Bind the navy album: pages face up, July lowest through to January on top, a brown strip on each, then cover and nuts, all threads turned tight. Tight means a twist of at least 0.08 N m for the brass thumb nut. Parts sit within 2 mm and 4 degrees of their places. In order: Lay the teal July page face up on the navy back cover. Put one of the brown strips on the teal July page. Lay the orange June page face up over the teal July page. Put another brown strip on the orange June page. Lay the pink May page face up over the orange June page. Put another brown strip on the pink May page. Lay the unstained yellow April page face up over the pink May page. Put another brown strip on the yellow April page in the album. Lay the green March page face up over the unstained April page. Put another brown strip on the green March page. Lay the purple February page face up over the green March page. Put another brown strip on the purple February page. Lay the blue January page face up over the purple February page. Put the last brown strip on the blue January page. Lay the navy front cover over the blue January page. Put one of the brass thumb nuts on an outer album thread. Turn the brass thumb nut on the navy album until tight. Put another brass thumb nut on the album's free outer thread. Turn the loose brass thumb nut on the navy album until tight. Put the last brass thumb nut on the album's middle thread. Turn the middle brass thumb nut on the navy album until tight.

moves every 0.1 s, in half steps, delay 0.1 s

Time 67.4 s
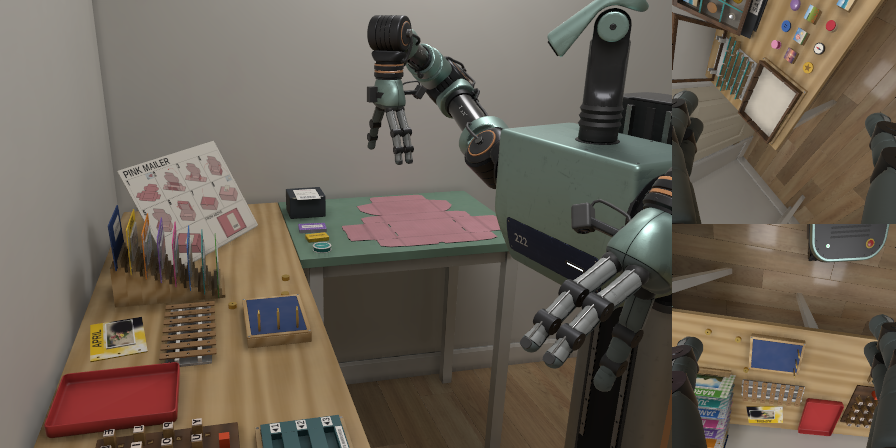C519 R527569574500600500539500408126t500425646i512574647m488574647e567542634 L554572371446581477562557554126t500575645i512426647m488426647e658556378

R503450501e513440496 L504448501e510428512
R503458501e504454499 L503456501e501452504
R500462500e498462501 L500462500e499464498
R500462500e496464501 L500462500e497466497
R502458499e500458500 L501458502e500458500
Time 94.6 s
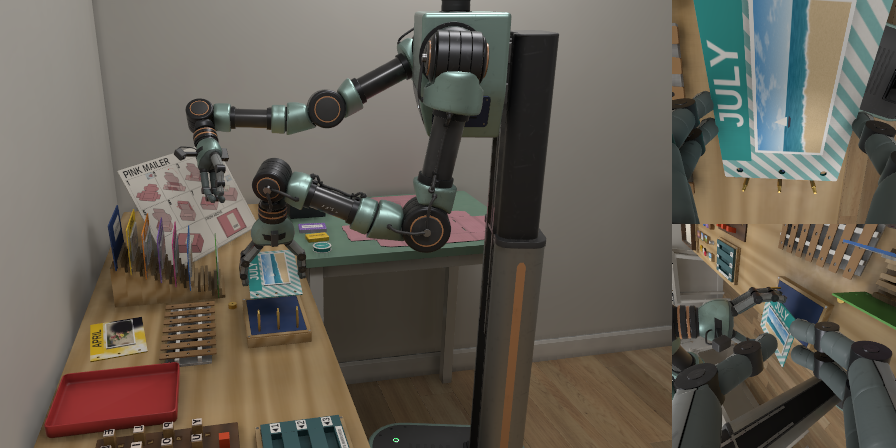C519 R431601603527565429459575552010t500486646i512513646m488513646e494559652 L465636564495597522598501519106t500563646i512440647m488440647e545600546

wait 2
L503502491491500499500
L504510480480498496500
R504496501 L506516473473498494500
L506518471471498494500
R504498501 L505518475475500495500
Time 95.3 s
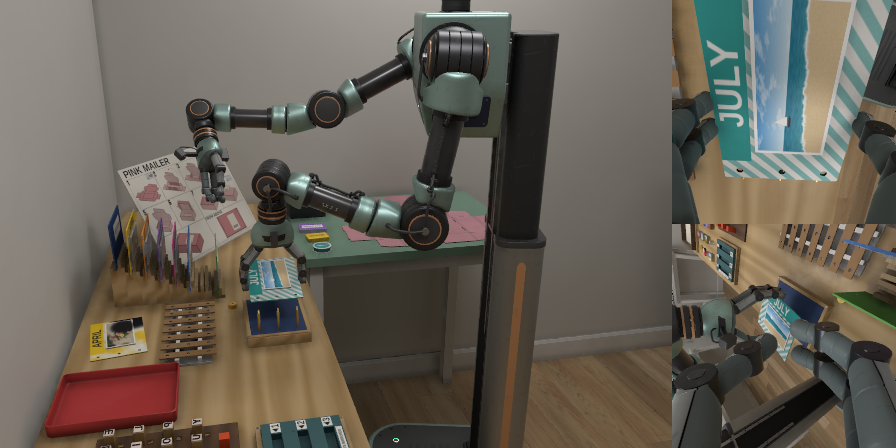C519 R431601603527565429459575552010t500486646i512513646m488513646e495559652 L466638560497599511598500519106t500563646i512440647m488440647e544600550

L505516482482500497500
L505510490491500499500
L503502497496500499500
L502498499
hold
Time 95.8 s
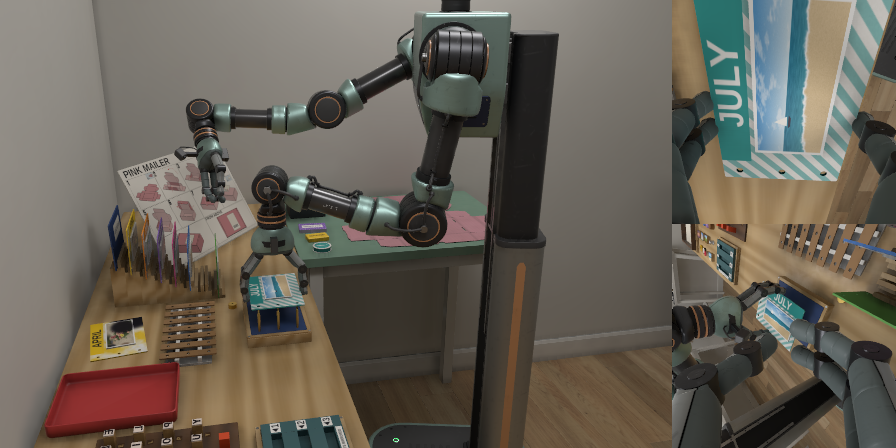C519 R431601603527565429459575552010t500486646i512513646m488513646e495559652 L466642556500600498598500520106t500563646i512440647m488440647e544600553

hold
hold
hold
L502500499
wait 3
L503502501
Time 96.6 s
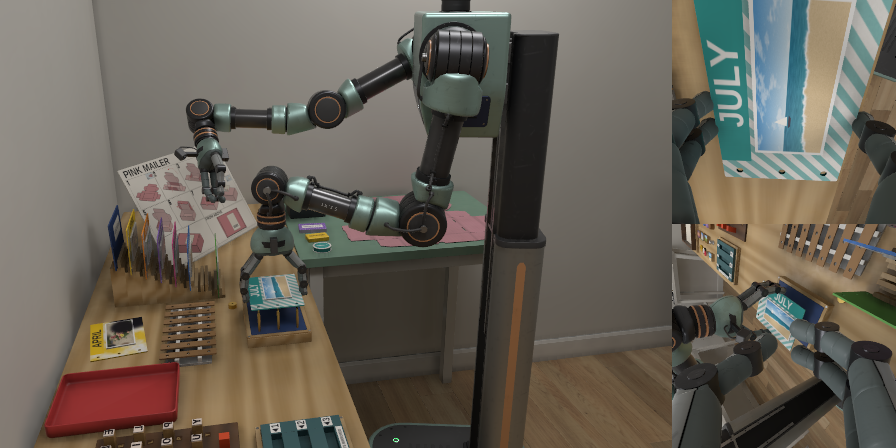C519 R431601603527565429459575552010t500486646i512513646m488513646e495559652 L466642556500600497598500519106t500563646i512440647m488440647e544600553

L503506501
L503510501
L503510501
hold
hold
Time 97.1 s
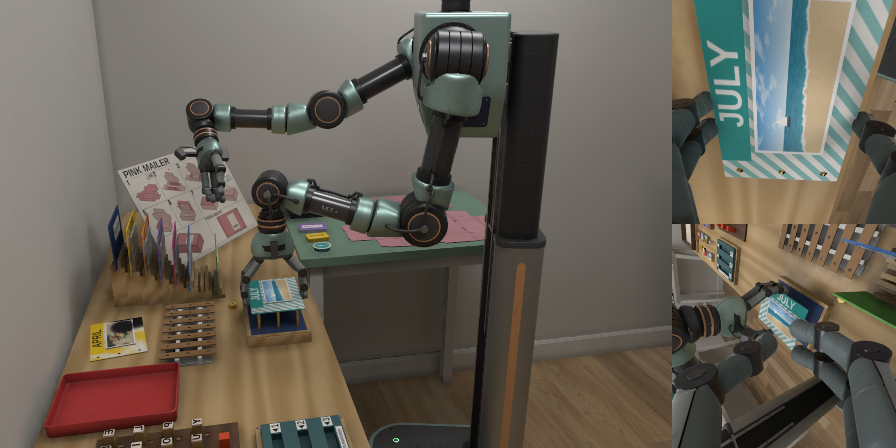C519 R431601603527565429459575552010t500486646i512513646m488513646e495559652 L466644556500600497598500519106t500563646i512440647m488440647e545600553

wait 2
L500504500
L500512500503498501500
L502522499
L502528499500500500500
L503530501
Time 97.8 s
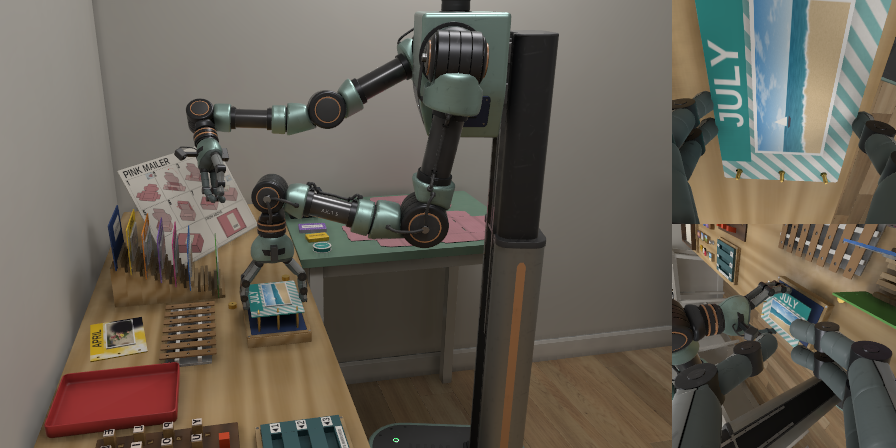C519 R431601603527565429459575552010t500486646i512513646m488513646e495559652 L466647556500600499598501520106t500563646i512440647m488440647e545600552

L503528501
L503518501
hold
hold
hold
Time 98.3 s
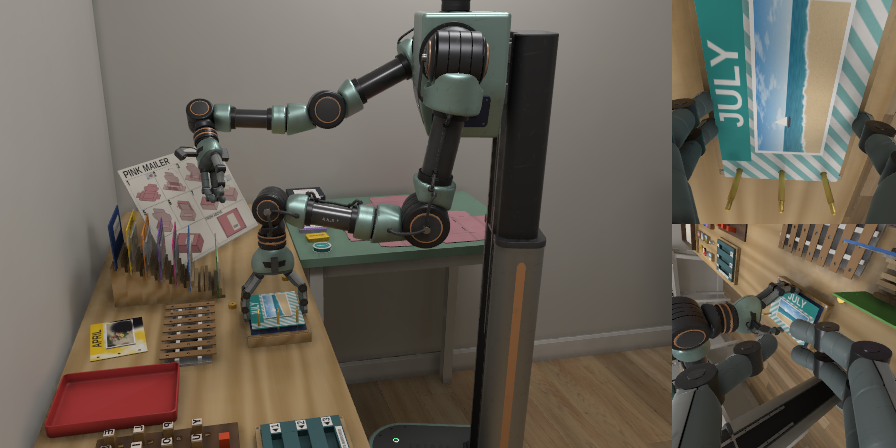C519 R431601603527565429459575552010t500486646i512513646m488513646e495559652 L466653556500600498598500520106t500563646i512440647m488440647e546600552

hold
Lt500494501i500505501m500505501
Lt500498500i500502500m500502500
Lt500501500i500499500m500499500
Lt500502500i500498500m500498500
Lt500503500i500496500m500496500
Lt500503500i500496500m500496500
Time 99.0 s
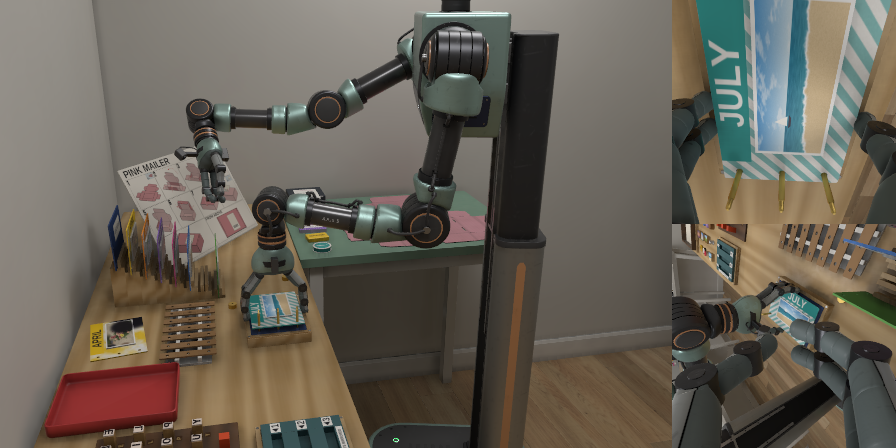C519 R431601603527565429459575552010t500486646i512513646m488513646e495559652 L466653556500600498598500520109t500565646i512438647m488438647e546600552

Lt500503500
Li500498500m500498500
hold
hold
Li500499500m500499500
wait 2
L499474496
L491448490
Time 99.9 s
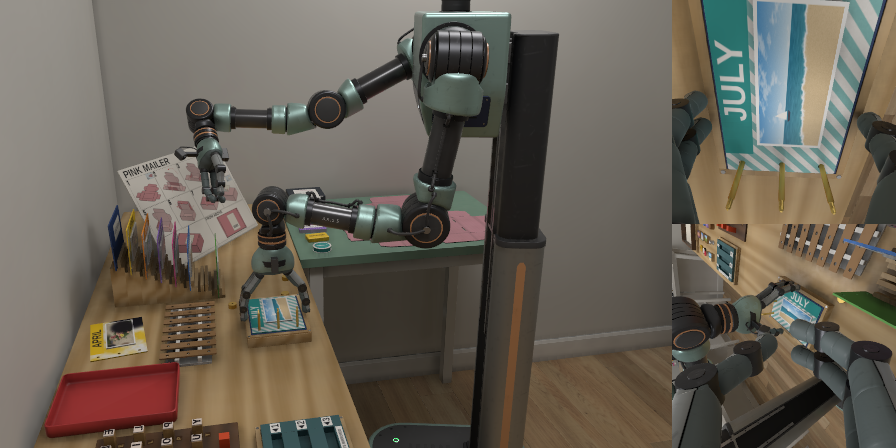C519 R431601603527565429459575552010t500486646i512513646m488513646e495559652 L466653556500600498598500520119t500568646i512433647m488433647e546600552

L466432471503502501500
L443434451505506503500
L420454431507506502500
L406476420507508502500
L403496417507508502500
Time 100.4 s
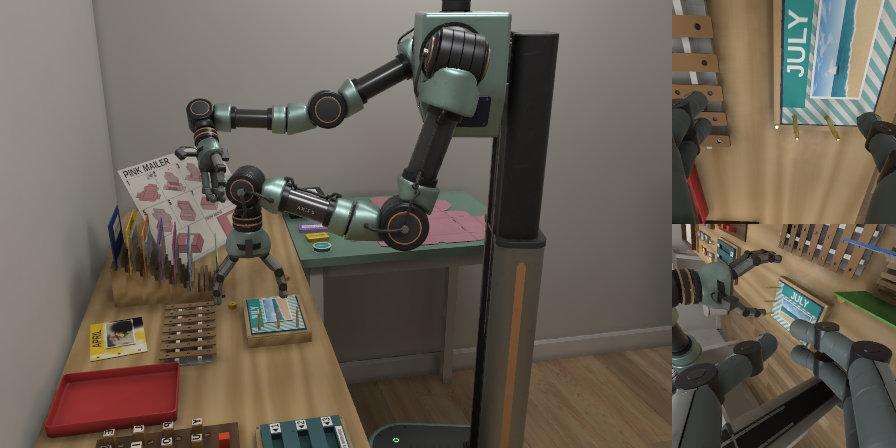C519 R431601603527565429459575552010t500486646i512513646m488513646e495559652 L455639547499600501599501517119t500568646i512433647m488433647e533598541

L403506417508508504500
L412522425508506504500
L423536434508506504500
L448542455
L471536475
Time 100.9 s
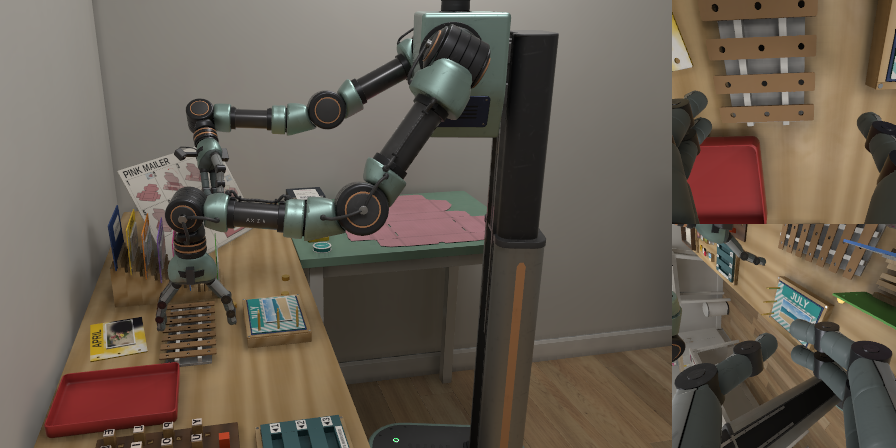C519 R431601603527565429459575552010t500486646i512513646m488513646e495560652 L431643526498600508599501511118t500568646i512433647m488433647e512585526

L491522492499502503500
L500506500
hold
L503498503
hold
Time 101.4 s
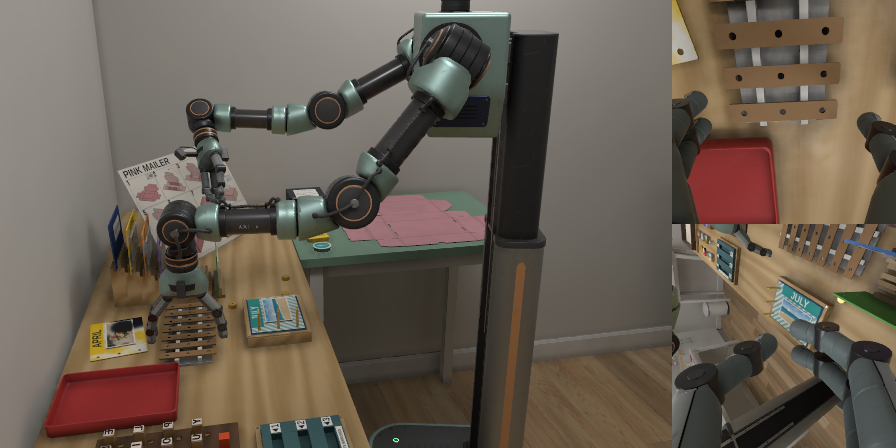C519 R431601603527565429459575552010t500486646i512513646m488513646e495560652 L427648523497600509600502509118t500568646i512433647m488433647e508582526

hold
hold
L501496504
hold
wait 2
L501518497
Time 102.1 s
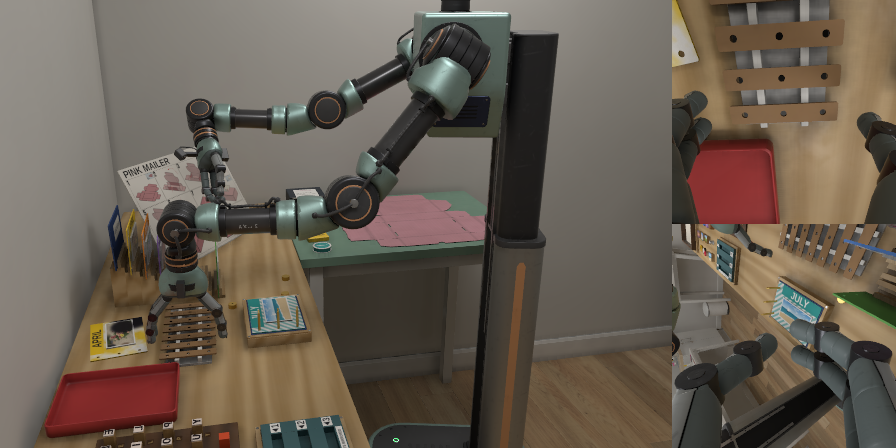C519 R431601603527565429459575552010t500486646i512513646m488513646e495560652 L426648523497600508600502509118t500568646i512433647m488433647e508582526

L498538494500498500500
L499544496
L500536500
L503520501
hold
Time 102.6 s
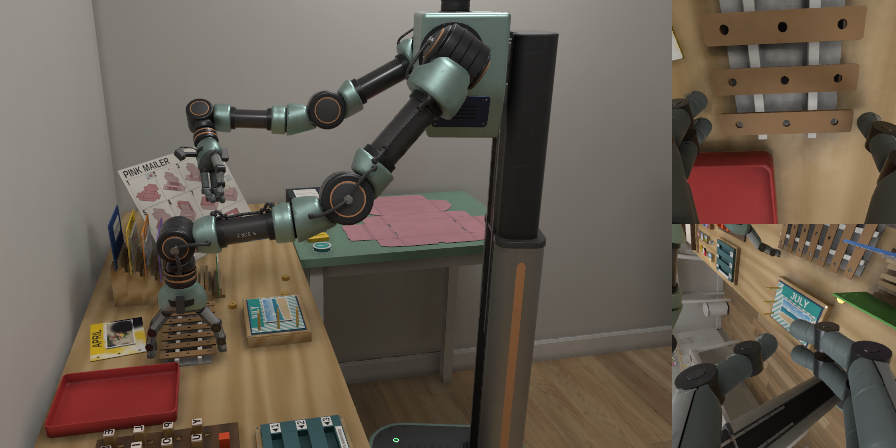C519 R431601603527565429459575552010t500486646i512513646m488513646e495560652 L426657522497600509599502510118t500568646i512433647m488433647e505580528

hold
hold
hold
hold
hold
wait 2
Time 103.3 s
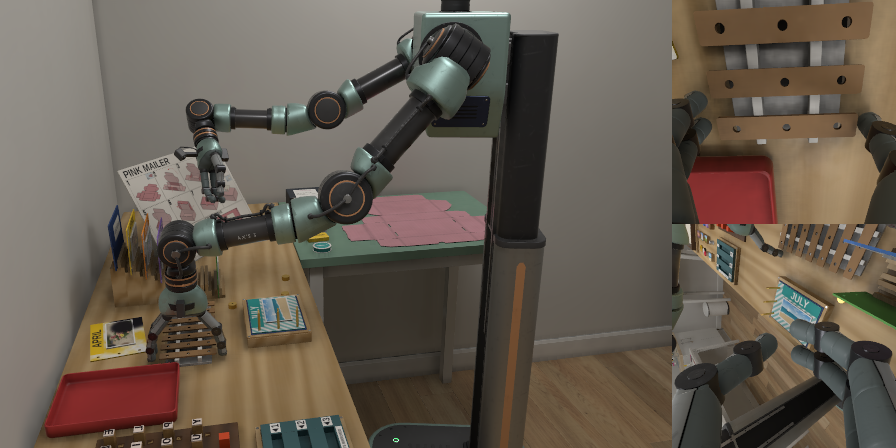C519 R431601603527565429459575552010t500486646i512513646m488513646e495560652 L426658522497600509599502510118t500568646i512433647m488433647e505580528

Lt500496501m500507501
hold
Lm500507501
Lt500497500m500506500
Lm500505500
Lm500505500
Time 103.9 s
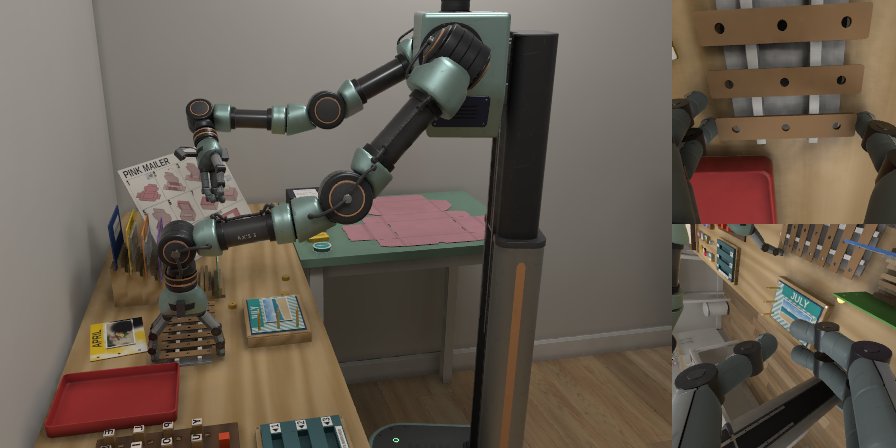C519 R431601603527565429459575552010t500486646i512513646m488513646e495560652 L426658522497600509599502510111t500565647i512433647m488440648e505580528

Lt500498499m500507500
Lm500507500
hold
Lt500495500
Lt500494501
hold
L503492501
L504474501
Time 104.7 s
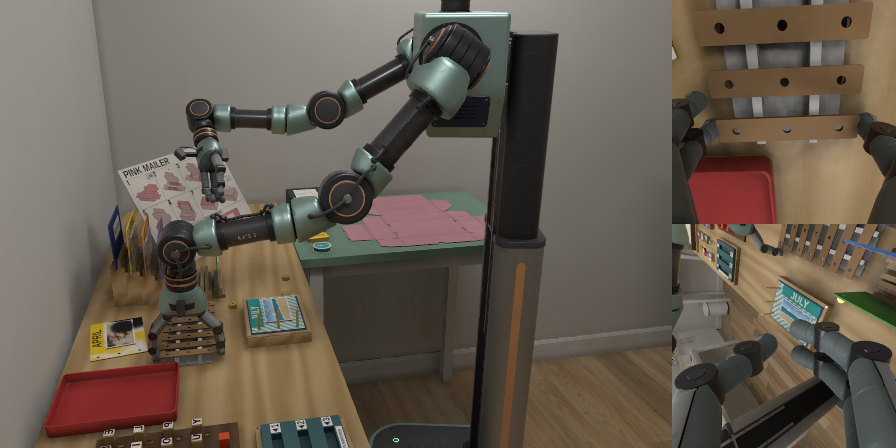C519 R431601603527565429459575552010t500486646i512513646m488513646e495560652 L426658522497600509599502510110t500565645i512433647m488442647e505580528

L507456502
L526442511
L551440524502500499500
L578444536m500507501
L591452543502500499500
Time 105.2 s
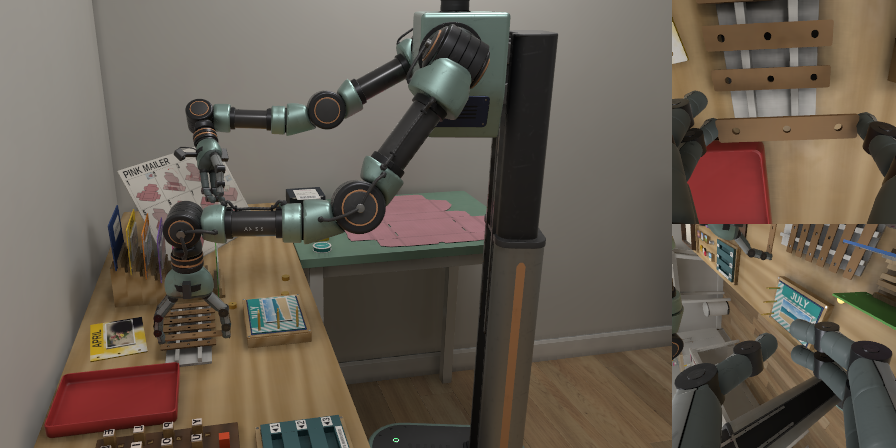C519 R431601603527565429459575552010t500486646i512513646m488513646e495560652 L429649524497600509599502510110t500564645i512433647m488442647e513585525

L600456551
L600460551502500499500
L602464552504500499500
L599470549
L585490543
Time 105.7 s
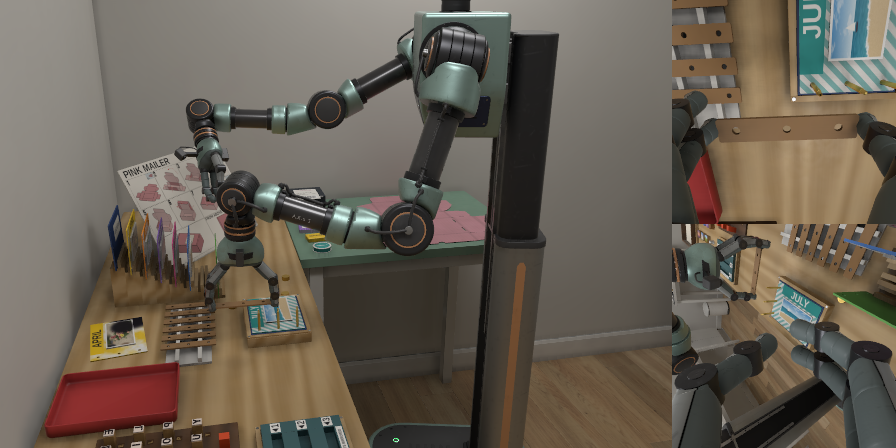C519 R431601603527565429459575552010t500486646i512513646m488513646e495559652 L452637535496599510599503510110t500564645i512433647m488442647e535595524

L564516532501500497500
L539532519
L515536508
L503524501
L500508500
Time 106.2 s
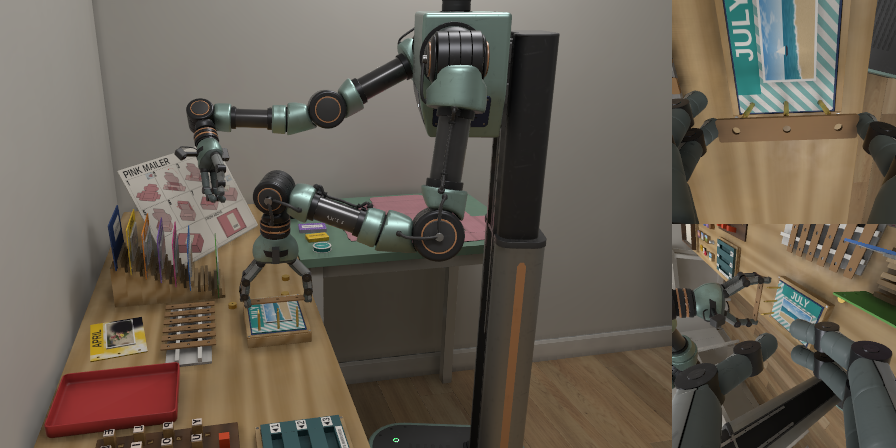C519 R431601603527565429459575552010t500486646i512513646m488513646e495559652 L469640543497599511599502510110t500564645i512433647m488442647e548599528

hold
hold
L503502501
L503506501
L503508501
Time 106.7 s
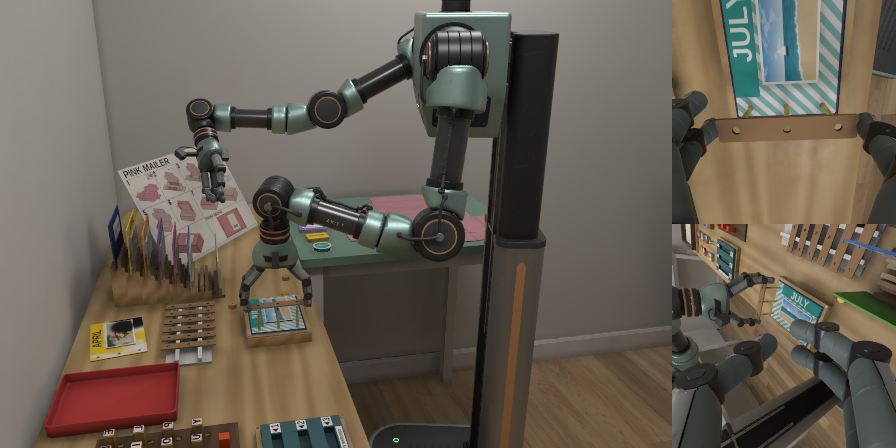C519 R431601603527565429459575552010t500486646i512513646m488513646e495559652 L469642543497599511599502510110t500564645i512433647m488442647e548599528

L503506501
L503506501
L503506501
L503504501
hold
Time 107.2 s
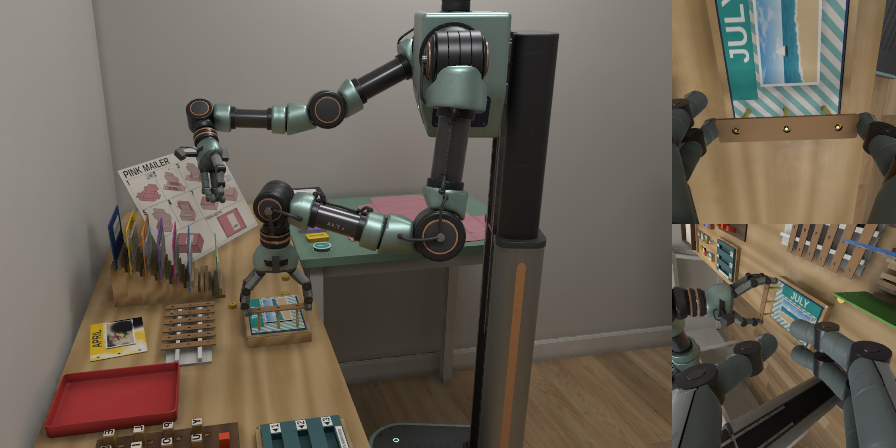C519 R431601603527565429459575552010t500486646i512513646m488513646e495559652 L469644543497599511599501510110t500564645i512433647m488442647e549599529

hold
hold
L502504499
L500510500
L501518502
L501524502
